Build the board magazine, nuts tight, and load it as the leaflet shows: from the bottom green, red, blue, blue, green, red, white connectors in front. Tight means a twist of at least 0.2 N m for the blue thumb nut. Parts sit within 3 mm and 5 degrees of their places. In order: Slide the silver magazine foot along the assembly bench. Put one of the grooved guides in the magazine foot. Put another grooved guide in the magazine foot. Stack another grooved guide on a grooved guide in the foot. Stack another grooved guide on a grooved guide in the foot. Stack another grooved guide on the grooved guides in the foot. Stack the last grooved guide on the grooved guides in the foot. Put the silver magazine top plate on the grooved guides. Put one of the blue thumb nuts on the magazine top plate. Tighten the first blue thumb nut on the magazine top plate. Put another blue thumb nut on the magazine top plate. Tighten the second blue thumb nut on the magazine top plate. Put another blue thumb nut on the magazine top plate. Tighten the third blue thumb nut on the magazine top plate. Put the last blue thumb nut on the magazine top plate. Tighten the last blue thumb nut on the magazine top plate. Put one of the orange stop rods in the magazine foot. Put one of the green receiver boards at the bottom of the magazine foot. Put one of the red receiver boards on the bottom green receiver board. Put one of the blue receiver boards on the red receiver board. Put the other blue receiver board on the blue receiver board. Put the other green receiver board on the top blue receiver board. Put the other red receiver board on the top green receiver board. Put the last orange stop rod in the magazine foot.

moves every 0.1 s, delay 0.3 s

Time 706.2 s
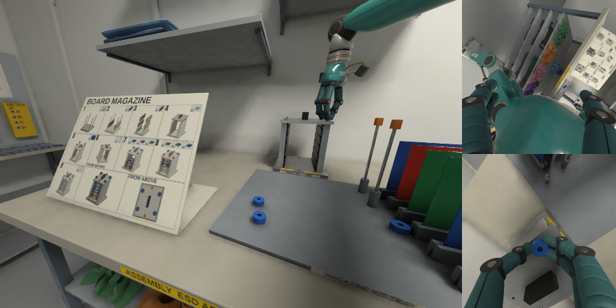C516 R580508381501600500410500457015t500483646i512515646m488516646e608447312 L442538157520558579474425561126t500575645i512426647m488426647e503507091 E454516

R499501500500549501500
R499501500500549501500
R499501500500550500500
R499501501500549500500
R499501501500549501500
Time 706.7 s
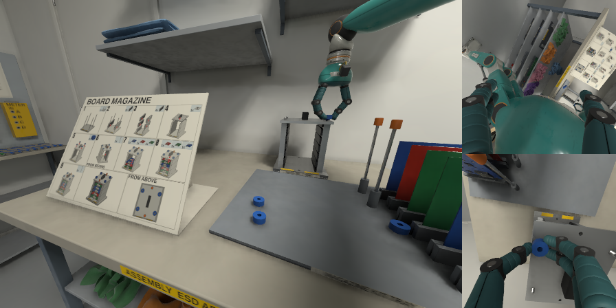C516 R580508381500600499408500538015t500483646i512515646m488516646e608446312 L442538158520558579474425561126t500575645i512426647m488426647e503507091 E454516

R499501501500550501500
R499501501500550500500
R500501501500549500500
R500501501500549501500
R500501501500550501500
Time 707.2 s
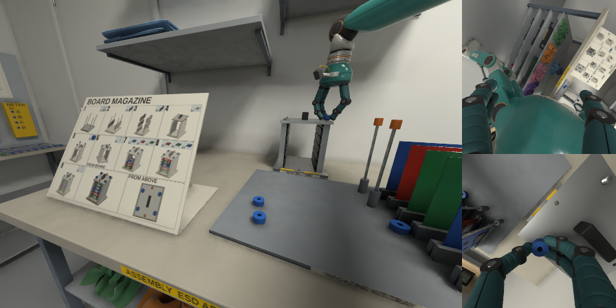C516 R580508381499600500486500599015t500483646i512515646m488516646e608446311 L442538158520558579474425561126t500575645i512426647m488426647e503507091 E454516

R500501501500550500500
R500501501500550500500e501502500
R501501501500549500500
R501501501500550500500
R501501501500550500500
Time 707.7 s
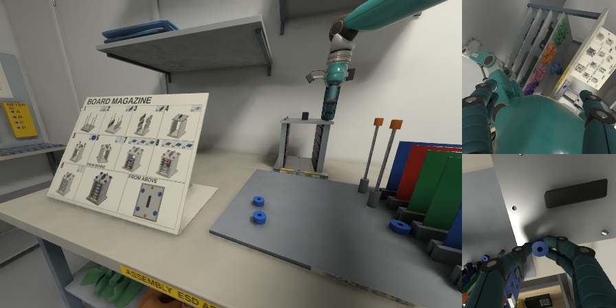C516 R580508381499600500565500576015t500483646i512515646m488516646e608445311 L442538158520558579474425561126t500575645i512426647m488426647e503507091 E454516

R501501500500550500500
R501501500500550500500
R501501500500550501500
R501501500499550501500
R501501500499546500500
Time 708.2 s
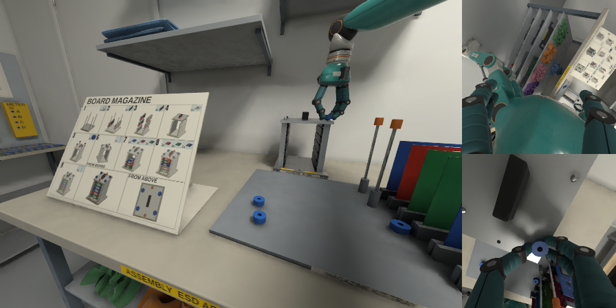C516 R580508381500600501600500492015t500483646i512515646m488516646e608445311 L442538158520558579474425561126t500575645i512426647m488426647e503506091 E454516

R501501499500528500500
R500501499500510500500
hold
hold
R500500499500497500500t500513494i500491496m500491497
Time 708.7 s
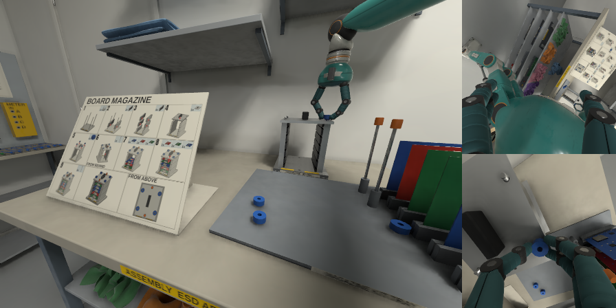C516 R580508381500600501569500427015t500483646i512515646m488515646e608445311 L442538158520558579474425561126t500575645i512426647m488426647e503506091 E454516

R500499499500493500500t500505498i500497499m500497499
R501499499500488500500t500499500i500501500m500501500
R500498499500481500500t500498500i500502500m500502500
R500499499500467499500t500497500i500503500m500504500
R500499500500455499500t500497500i500504500m500505500
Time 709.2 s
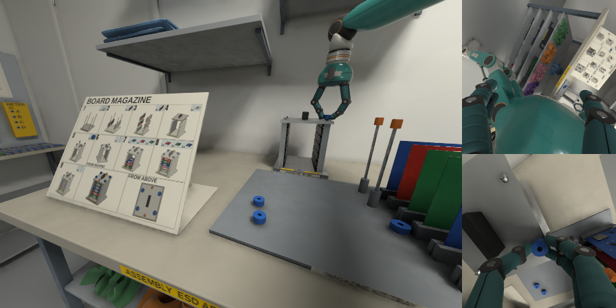C516 R580508381500600501573500432017t500482646i512516646m488516646e608445311 L442538157520558579474425561126t500575645i512426647m488426647e503506091 E454516

R500500500500449500500t500495499i500506500m500507500
R501500500500449500500m500504500
R500500500500448500500t500498500
R500500500500448500500
R500500500501448500500
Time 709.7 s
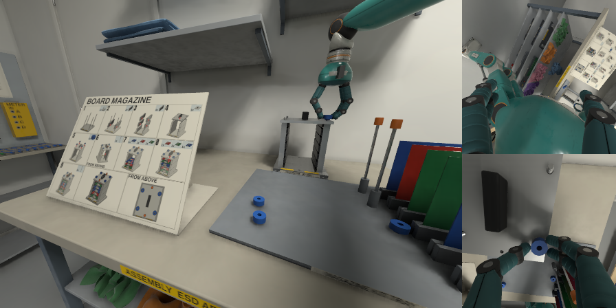C516 R580507381500600501600500500028t500476646i512521647m488522646e608445311 L442538158520558579474425561126t500575645i512426647m488426647e503506091 E454516

R500500500501448500500
R500500500500448499500
R500500500500448499500
R500500501500449500500
R500500500500449500500
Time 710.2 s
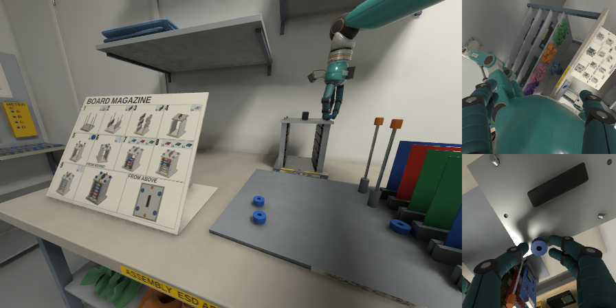C516 R580507381499600501555500584031t500475646i512523647m488523646e608445311 L442538158520558579474425561126t500575645i512426647m488426647e503506091 E454516

R500500500500448500500
R500500500500448500500
R500500500500449499500
R500500500501449499500
R499500500501448500500
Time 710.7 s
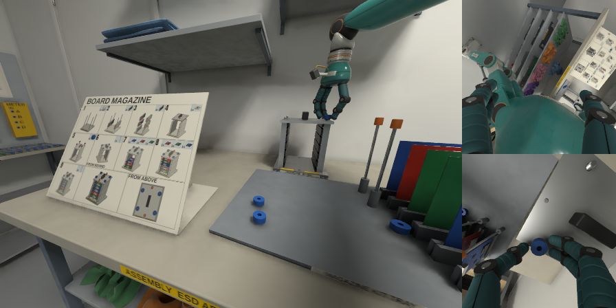C516 R580507381499600500461500592031t500475646i512523647m488523646e608446311 L442538158520558579474425561126t500575645i512426647m488426647e503506091 E454516

R500500500500448500500
R500500500500448499500
R500500500500448499500
R500500500500448500500
R500500500500449500500
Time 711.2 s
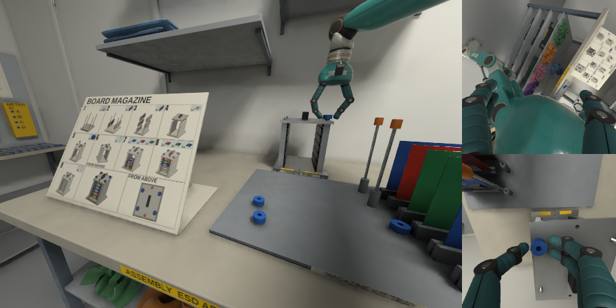C516 R580507381500600499402500518031t500475646i512523647m488523646e608446312 L442538158520558579474425561126t500575645i512426647m488426647e503506091 E454516

R500500500500449500500
R500500500500449500500
R500501500501448500500
R500501500501448499500
R500501500501449499500
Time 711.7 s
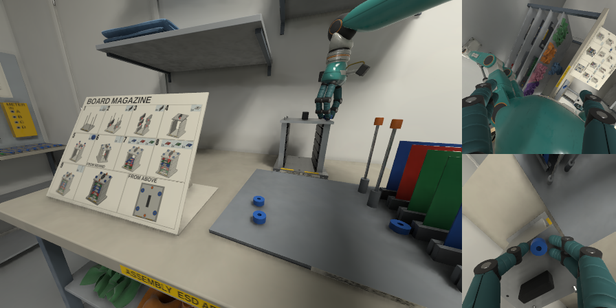C516 R580507381500600499430499428031t500475646i512523647m488523646e608446312 L442538158520558579474425561126t500575645i512426647m488426647e503506091 E454516

R499501500500452500500
R500501500500470500500
R500501500500489500500
hold
hold
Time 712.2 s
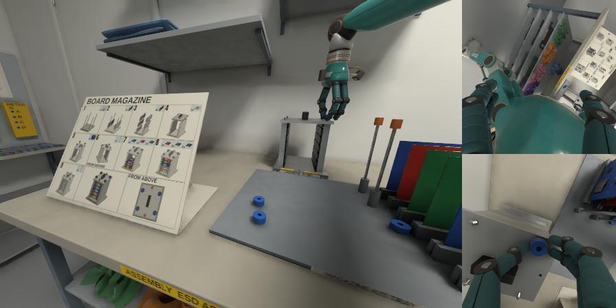C516 R580508381501600500515500401031t500475646i512523647m488523646e608446311 L442538158520558579474425561126t500575645i512426647m488426647e503506091 E454516

R500500500500502500500t500505500i500496500m500497501
R500500500500503500500t500506500i500495500m500496501
R500500500500504500500t500506500i500495500m500496500
R500500500500507500500t500506500i500495500m500494500
R501500500500512500500t500500499i500495500m500494500
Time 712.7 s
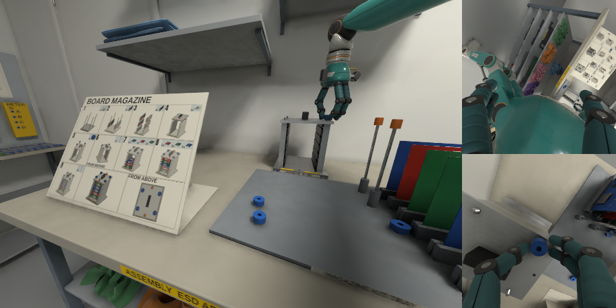C516 R580508381501600500518500402028t500477646i512522647m488522647e608446311 L442538158520558579474425561126t500575645i512426647m488426647e503506091 E454516

R501500500500518500500t500500499i500495500
R500500499500532500500i500500499m500494500
R500500500500545500500t500506499i500498499m500497499
R500500501499550501500t500514496i500494498m500493497e501504502
R500500500499551501500t500518493i500489496m500490495
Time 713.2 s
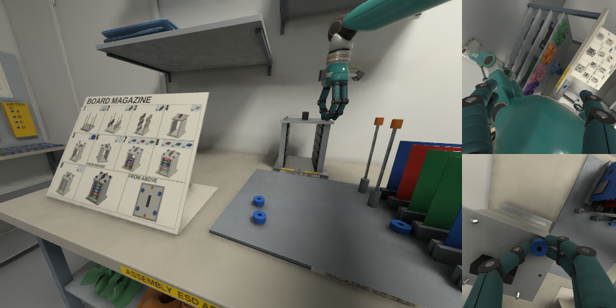C516 R580508381501600500484500401019t500479646i512516647m488516647e608446311 L442538158520558579474425561126t500575645i512426647m488426647e503506091 E454516

R499500500500551500500t500518493i500488496m500487495
R499500499500551500500t500515494i500489496m500489495
R499499500500551500500t500512495i500492497m500491496
R499500500500552501500t500514495i500491497m500490496
R499500500500552501500t500516493i500489496m500488495
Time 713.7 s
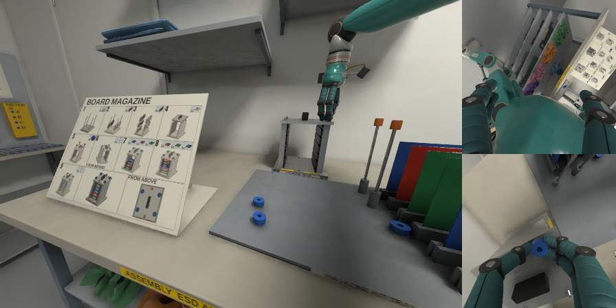C516 R580508381500600499410500457016t500482645i512515646m488515647e608447312 L442538157520558579474425561126t500575645i512426647m488426647e503507091 E454516

R499499500500552500500t500518493i500488496m500487495
R499499500499551500500t500516493i500490496m500489495
R500499500500552501500t500518493i500488496m500487495
R500499500500551501500
R500499500500551500500
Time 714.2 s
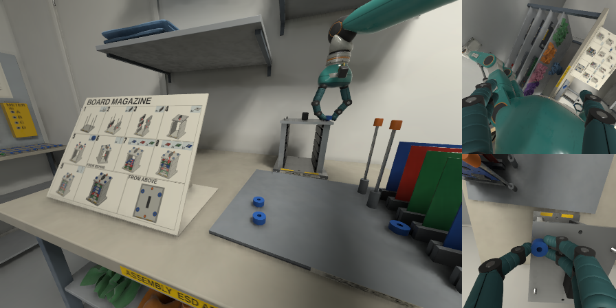C516 R580508381500600499410500543016t500482645i512515646m488515646e608447312 L442538157520558579474425561126t500575645i512426647m488426647e503507091 E454516

R499500501500551500500t500512495i500492497m500491496
R500500501500552500500
R500500501500552501500t500513495m500490496
R500500500500552501500t500515494i500490496m500489496
R500499500500552500500t500517493i500489496m500488496
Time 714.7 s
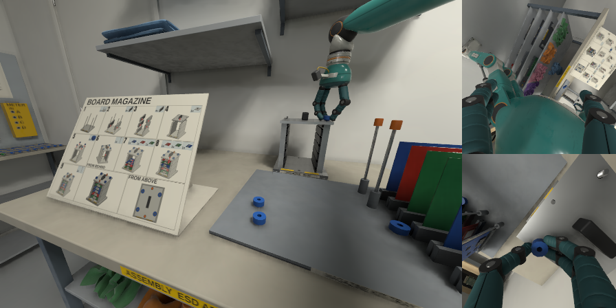C516 R580509381499600500496500600016t500482645i512515646m488515646e608446311 L442538158520558579474425561126t500575645i512426647m488426647e503507091 E454516

R500499500500552500500t500515494i500490496m500489496
R500500500500551500500t500517493i500489496m500488495
R500499500500551500500t500513495i500492497m500491496
R500499500500552501500
R500500500500552501500e501503501
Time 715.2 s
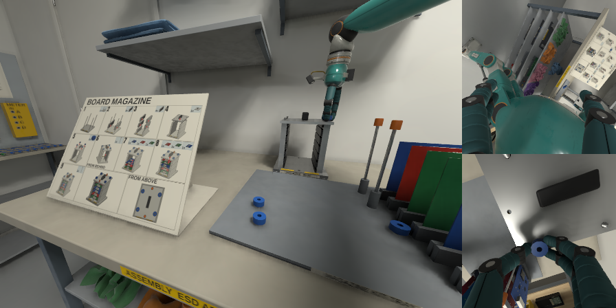C516 R580509381499600501575500566016t500482645i512515646m488515646e608445311 L442538157520558579474425561126t500575645i512426647m488426647e503507091 E454516

R500499500499551500500t500514494i500491496m500489496
R500499500499551500500t500512495i500492497m500491497
R501500500500552500500
R500499499500548500500t500514495i500490497m500489496
R500499499500529500500t500512495i500492497m500491496
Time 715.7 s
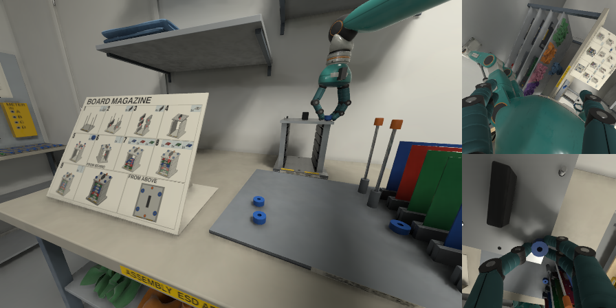C516 R580508381500600500594500465016t500482645i512515646m488515646e608446311 L442538157520558579474425561126t500575645i512426647m488426647e503507091 E454516

R500499500500510500500t500513495i500491497m500490496
R500499499i500492497m500491497
hold
Rt500509497i500494498m500493498
R500499499500497500500t500503499i500498499m500498499
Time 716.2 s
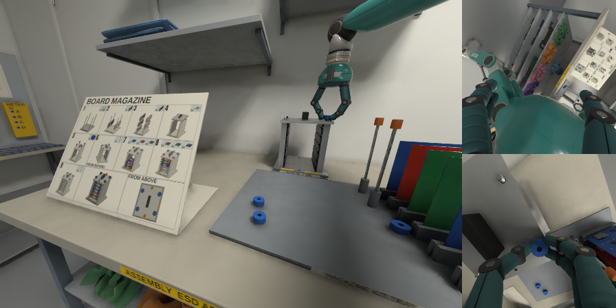C516 R580508381501600501568500427016t500482645i512515646m488515646e608446311 L442538157520558579474425561126t500575645i512426647m488426647e503507091 E454516

R500498499500493500500t500499500i500501500m500501500
R500498500500488500500t500498500i500502500m500502500
R500498500500482500500t500497500i500503500m500504500
R500498500500468500500t500496500i500504500m500505500
R500499500500455500500t500496500i500505500m500507500
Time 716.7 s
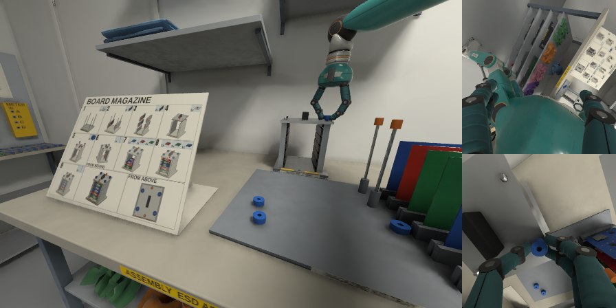C516 R580508381501600501573500432019t500480646i512517646m488516647e608445311 L442538157520558579474425561126t500575645i512426647m488426647e503507091 E454516

R500500500500450500500i500505500m500505500
R500500500500449500500
R500500500501448500500
R500501500501448500500
R500500500500448499500
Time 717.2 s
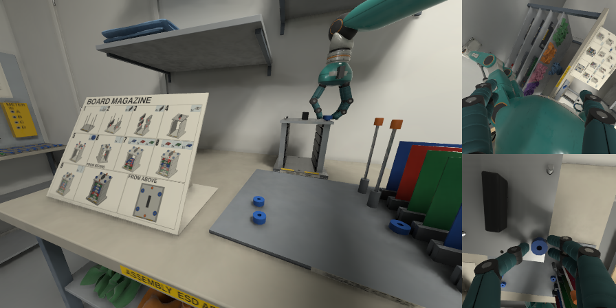C516 R580507381500600501600500500030t500475646i512522646m488523647e608445311 L442538157520558579474425561126t500575645i512426647m488426647e503507091 E454516

R500500500500449499500
R500500500500449500500
R500500500500448500500
R500500500500448500500
R500500500500448500500
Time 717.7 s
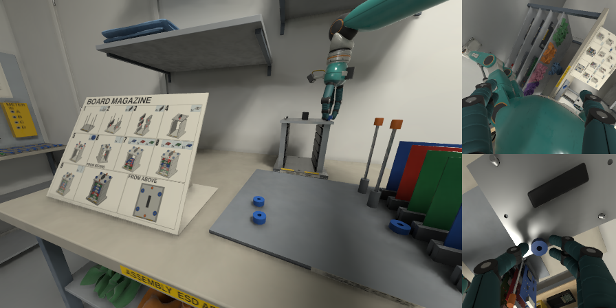C516 R580507381499600500556500583031t500475646i512524647m488524647e608446311 L442538157520558579474425561126t500575645i512426647m488426647e503507091 E454516

R500500500501448500500
R500500500501449499500
R500500500500448499500
R500500500500449500500
R500500500500449500500
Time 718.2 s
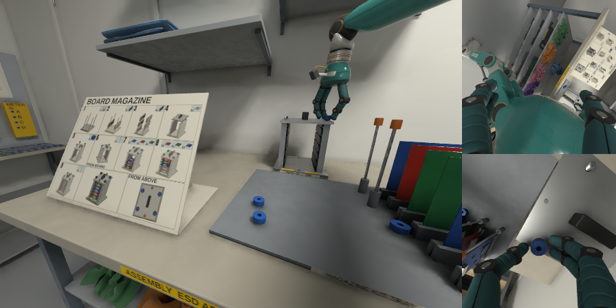C516 R580507381499600500461500592031t500475646i512524647m488524647e608446311 L442538157520558579474425561126t500575645i512426647m488426647e503507091 E454516

R500499500500449499500
R500500500500448499500
R500500500501448500500
R500500500500449500500
R500499500500449500500
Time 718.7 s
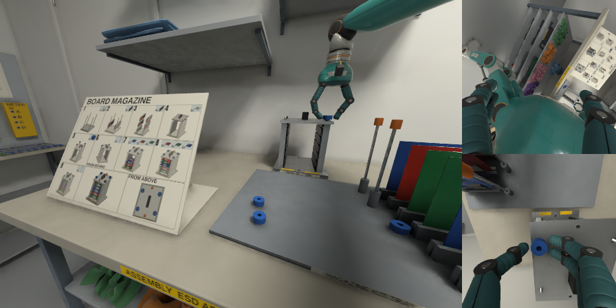C516 R580507381500600499402500518031t500475646i512524647m488524647e608447312 L442538157520558579474425561126t500575645i512426647m488426647e503507091 E454516

R500500500500448500500
R500500500501448500500
R500501500501448499500
R500501500500449499500
R500501500500448500500
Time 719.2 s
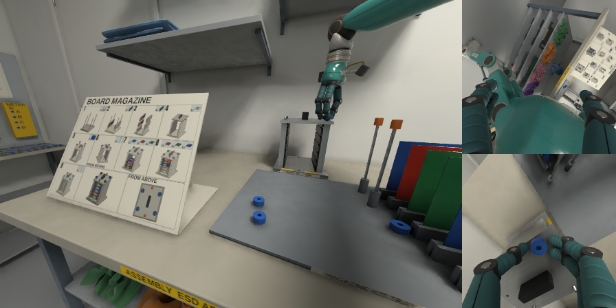C516 R580507381500600499431500427031t500475646i512524647m488524647e608447312 L442538157520558579474425561126t500575645i512426647m488426647e503507091 E454516

R500502500500451500500
R500501500500470500500
R500500500500490500500
hold
hold
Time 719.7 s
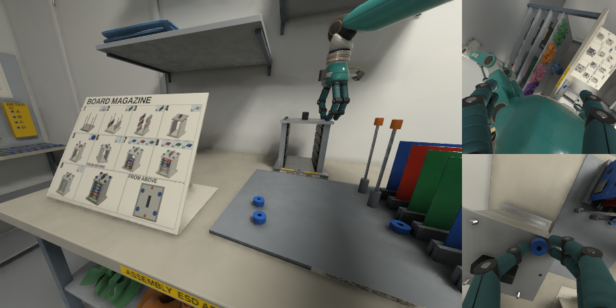C516 R580508381501600500516500401031t500475646i512524647m488524647e608447312 L442538157520558579474425561126t500575645i512426647m488426647e503507091 E454516

R500500500500501500500t500505500i500496500m500496500
R500500500500503500500t500506500i500495500m500495500
R500500500500505500500m500495500
R500500500500507500500t500506500i500495500m500495500
R500500500500511500500t500501500i500495500m500495500
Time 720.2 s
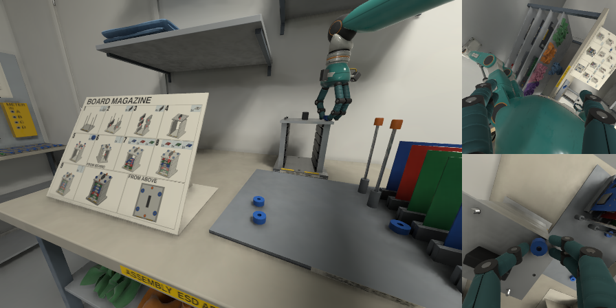C516 R580508381501600500517500401024t500479646i512520647m488520647e608447312 L442538157520558579474425561126t500575645i512426647m488426647e503507091 E454516

R500500499500518500500i500495500m500495500
R500500499500532500500i500500499m500495500
R500500500500545500500i500501500m500494500
R500501500499550500500t500506498i500497499m500497499
R500501500499551501500t500512496i500492498m500494497
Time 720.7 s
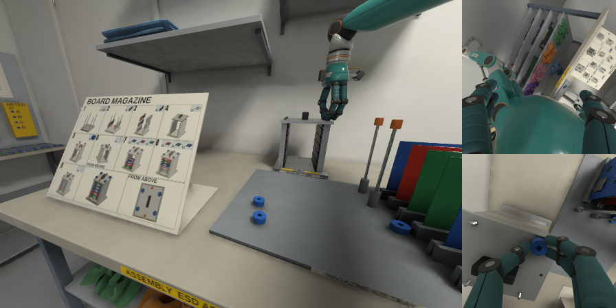C516 R580508381501600500485500401019t500479646i512516647m488515647e608446311 L442538158520558579474425561126t500575645i512426647m488426647e503507091 E454516

R501500500500551501500t500518493i500488496m500490495
R501500500500552500500t500515494i500491497m500491496
R500500500500552500500i500490497m500490496e501503501
R500500500500552500500t500515494i500489496m500489496
R499500500500552501500t500513495i500490497m500490496
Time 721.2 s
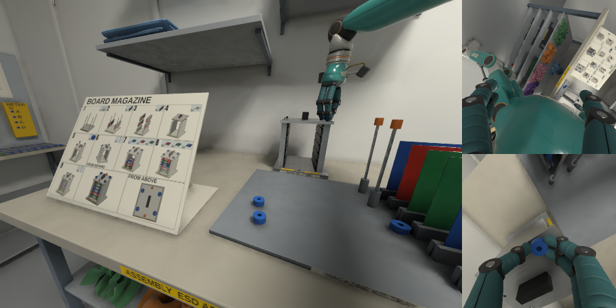C516 R580508381500600499406500466016t500482645i512516646m488514647e608446312 L442538157520558579474425561126t500575645i512426647m488426647e503507091 E454516

R500500499500552501500
R500500500499552500500t500515494i500489496m500489496
R499500500499551500500t500513495i500490496m500490496
R499500500500551500500i500490497m500491497
R500499500500552501500t500514494i500490496m500490496
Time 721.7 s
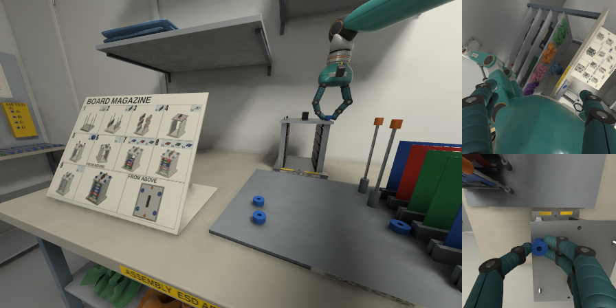C516 R580508381500600499414500552016t500482645i512516646m488514646e608447312 L442538158520558579474425561126t500575645i512426647m488426647e503507091 E454516

R500499500500552501500t500516494i500488496m500488496
R499500500500552500500t500512496i500491497m500491497
R499500500500551500500
R499500500500551501500t500514494i500489496m500490495
R500500500500551501500t500513495i500491497m500491496
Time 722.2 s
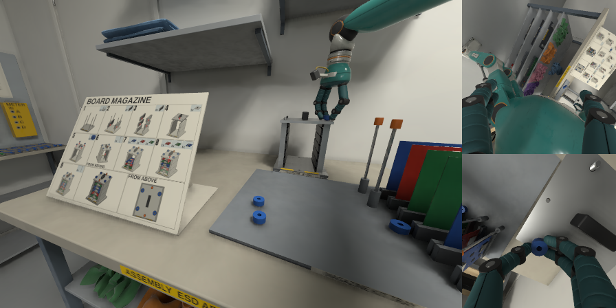C516 R580508381499600500496500600016t500482646i512515646m488514647e608446311 L442538158520558579474425561126t500575645i512426647m488426647e503507091 E454516

R500500500500551500500t500514495i500490497m500490496
R500499500499551500500t500515494i500489496m500489496
R500499501499552501500t500513495i500490496m500490496
R500500501500552500500m500491497
R500500500500552500500e502502500
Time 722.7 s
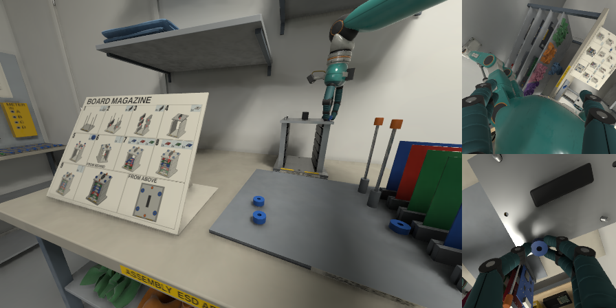C516 R580508381500600501580500559016t500482646i512515646m488514646e608445311 L442538158520558579474425561126t500575645i512426647m488426647e503507091 E454516

R500499500500552500500t500515494i500489496m500489496
R500500500500552500500t500513495i500490496m500490496
R500500500500552500500i500490497m500491497
R500499500500548500500t500514494i500489496m500490496
R500499500500530500500t500512496i500490497m500491497
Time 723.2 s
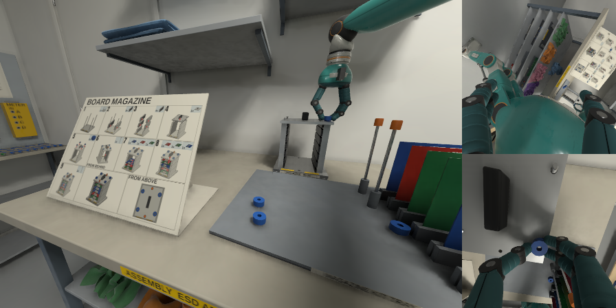C516 R580509381500600501594500465016t500482646i512515646m488514646e608446311 L442538157520558579474425561126t500575645i512426647m488426647e503507091 E454516

R500500500500511500500
hold
hold
R500499500500496501500t500510497i500493498m500493498
R500498500500493501500t500503499i500498499m500498499
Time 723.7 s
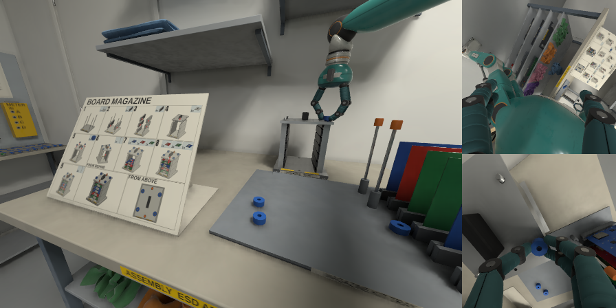C516 R580509381501600501568500427016t500481646i512515646m488514646e608446311 L442538157520558579474425561126t500575645i512426647m488426647e503507091 E454516

R500498500500489500500t500499500i500501500m500501500
R500498500500482499500t500498500i500502500m500502500
R500498500500467500500t500497500i500503500m500503500
R500499500500454500500t500496500i500504500m500504500
R501500500501450500500t500495500i500506500m500508500
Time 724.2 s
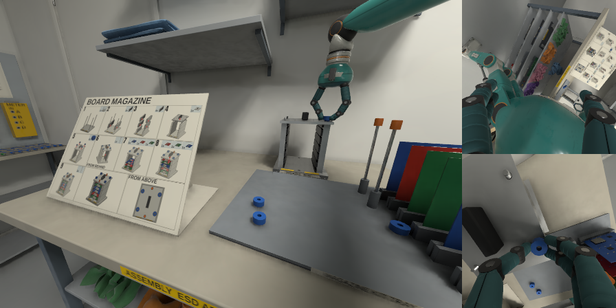C516 R580508381501600501584500446020t500479646i512517647m488516647e608446311 L442538157520558579474425561126t500575645i512426647m488426647e503507091 E454516

R500500500501449500500t500498500
R500500500500448499500t500499499m500504500
R500500500500448499500
R500500500500448500500
R500500500500448500500
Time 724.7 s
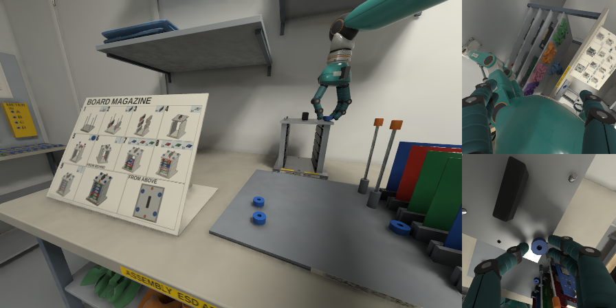C516 R580508381500600501592500538031t500475646i512523647m488523647e608446311 L442538157520558579474425561126t500575645i512426647m488426647e503507091 E454516

R500500500500448500500
R500500500500448500500
R500500500501449499500
R500500500501449499500
R500500500500448500500
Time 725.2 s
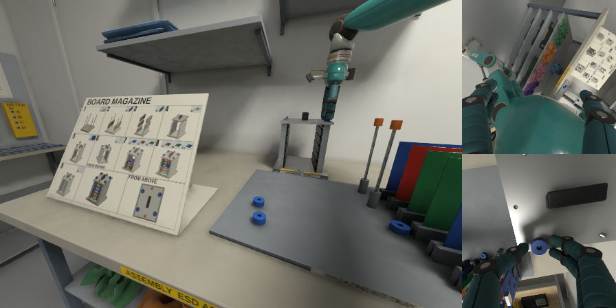C516 R580508381499600500519500598031t500475645i512524647m488523647e608446311 L442538157520558579474425561126t500575645i512426647m488426647e503507091 E454516

R500500500500448500500
R500500500500448499500
R500500500500448499500
R500500500500448500500
R500500500500448500500
